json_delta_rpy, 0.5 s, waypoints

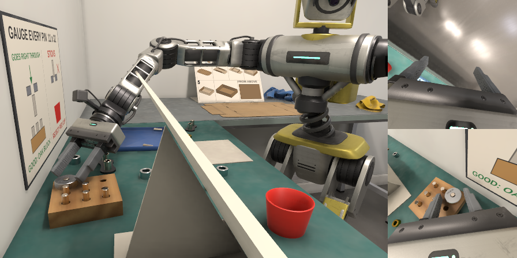R 693 -197 855, 76 30 -57, 36 -93 -1, 52. L 303 463 960, 0 0 -100, 0 100 0, 110. Base. Camera 882 324 1096, -69 -67 -28, -70 71 3

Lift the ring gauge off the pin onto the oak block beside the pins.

{"right": {"position": {"x": 4.4, "y": 0.7, "z": -7.9}, "rotation": {"roll": -4.0, "pitch": 9.7, "yaw": 0.2}}, "left": {"position": {"x": 0.1, "y": 0.0, "z": -0.1}}}
